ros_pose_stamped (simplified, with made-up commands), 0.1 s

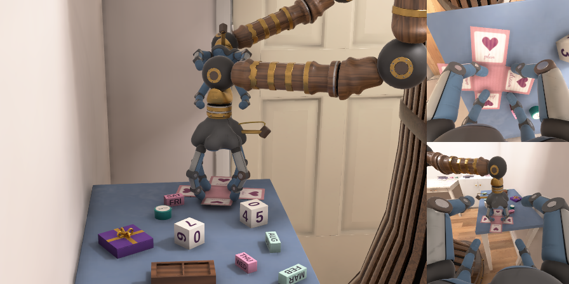R 463 -166 1031, 6 98 -21, 70 -19 -69, 140, tips 0 -80 179, 80 0 179, 0 80 179, -80 0 179. L 478 104 839, 1 7 -100, -67 74 5, 74, tips 0 52 178, 42 0 176, 0 -41 176, -51 -7 178. Base. Camera 523 1665 1472, -2 -95 -31, -100 2 0
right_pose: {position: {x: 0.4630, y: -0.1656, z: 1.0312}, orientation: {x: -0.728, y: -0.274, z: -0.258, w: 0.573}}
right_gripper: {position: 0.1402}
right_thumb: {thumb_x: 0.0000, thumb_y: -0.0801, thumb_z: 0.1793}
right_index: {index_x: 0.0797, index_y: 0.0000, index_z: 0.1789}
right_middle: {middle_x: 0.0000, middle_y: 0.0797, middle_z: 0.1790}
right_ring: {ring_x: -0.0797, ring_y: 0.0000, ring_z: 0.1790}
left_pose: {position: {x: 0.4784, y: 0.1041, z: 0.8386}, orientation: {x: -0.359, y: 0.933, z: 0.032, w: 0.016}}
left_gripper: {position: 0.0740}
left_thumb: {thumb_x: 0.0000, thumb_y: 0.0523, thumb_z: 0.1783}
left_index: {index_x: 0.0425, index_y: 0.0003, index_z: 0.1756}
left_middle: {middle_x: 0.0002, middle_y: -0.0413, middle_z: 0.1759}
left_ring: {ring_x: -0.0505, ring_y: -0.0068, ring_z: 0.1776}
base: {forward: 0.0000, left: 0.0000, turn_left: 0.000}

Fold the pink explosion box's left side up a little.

right_pose: {position: {x: 0.4632, y: -0.1656, z: 1.0310}, orientation: {x: -0.728, y: -0.274, z: -0.258, w: 0.573}}
right_gripper: {position: 0.1405}
right_thumb: {thumb_x: 0.0000, thumb_y: -0.0800, thumb_z: 0.1793}
right_index: {index_x: 0.0802, index_y: 0.0000, index_z: 0.1788}
right_middle: {middle_x: 0.0000, middle_y: 0.0802, middle_z: 0.1788}
right_ring: {ring_x: -0.0802, ring_y: 0.0000, ring_z: 0.1788}
left_pose: {position: {x: 0.4781, y: 0.1016, z: 0.8413}, orientation: {x: -0.358, y: 0.930, z: 0.080, w: 0.038}}
left_gripper: {position: 0.0588}
left_thumb: {thumb_x: 0.0000, thumb_y: 0.0452, thumb_z: 0.1761}
left_index: {index_x: 0.0422, index_y: 0.0000, index_z: 0.1756}
left_middle: {middle_x: 0.0000, middle_y: -0.0409, middle_z: 0.1758}
left_ring: {ring_x: -0.0415, ring_y: -0.0002, ring_z: 0.1751}
